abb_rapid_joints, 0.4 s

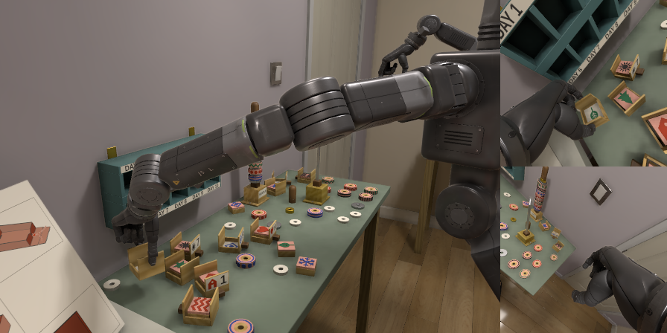R joints 109 76 -78 109 100 -80 7, 421 -321 405, 0 0 -100, 87 50 0, 35, tips 15 13 124, 15 81 126, 6 43 74, -10 40 66, -22 39 59. L joints 70 87 -98 53 143 -41 -61, 364 719 98, 0 0 -100, -100 2 0, 34, tips 15 -13 124, 16 -80 125, 6 -44 67, -9 -40 59, -21 -40 54. Torso joints 308. Base. Camera -317 993 499, 73 -61 -29, -64 -77 -1
T_ROB_R: MoveAbsJ [109.4,75.5,-77.6,109.1,100.4,-79.6,7.0], vmax, fine, tool0;
T_ROB_R: g_MoveTo 34.5;
T_ROB_R: Set_thumb [15.1,12.6,124.2];
T_ROB_R: Set_index [14.7,80.8,125.5];
T_ROB_R: Set_middle [6.4,43.4,73.8];
T_ROB_R: Set_ring [-9.6,39.9,65.7];
T_ROB_R: Set_little [-21.7,39.1,59.0];
T_ROB_L: MoveAbsJ [70.0,87.0,-98.0,53.1,142.8,-41.1,-60.7], vmax, fine, tool0;
T_ROB_L: g_MoveTo 33.9;
T_ROB_L: Set_thumb [14.9,-12.8,124.3];
T_ROB_L: Set_index [15.6,-79.7,125.4];
T_ROB_L: Set_middle [6.1,-43.7,66.8];
T_ROB_L: Set_ring [-9.4,-39.9,59.3];
T_ROB_L: Set_little [-21.0,-39.6,53.5];
Set_torso [307.7];
Set_base [0.0,0.0,0.0];

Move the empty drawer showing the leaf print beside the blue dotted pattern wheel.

T_ROB_R: g_MoveTo 35.1;
T_ROB_R: Set_thumb [14.4,12.1,124.2];
T_ROB_R: Set_index [14.7,81.0,125.6];
T_ROB_R: Set_middle [6.5,44.0,73.1];
T_ROB_R: Set_ring [-9.6,40.1,65.5];
T_ROB_R: Set_little [-21.3,38.8,58.5];
T_ROB_L: MoveAbsJ [72.7,87.9,-93.6,53.5,140.5,-54.9,-73.7], vmax, fine, tool0;
T_ROB_L: g_MoveTo 18.8;
T_ROB_L: Set_thumb [16.2,-36.3,120.3];
T_ROB_L: Set_index [17.6,-56.0,121.2];
T_ROB_L: Set_middle [6.1,-43.7,63.1];
T_ROB_L: Set_ring [-10.4,-40.9,57.3];
T_ROB_L: Set_little [-21.1,-40.9,51.0];
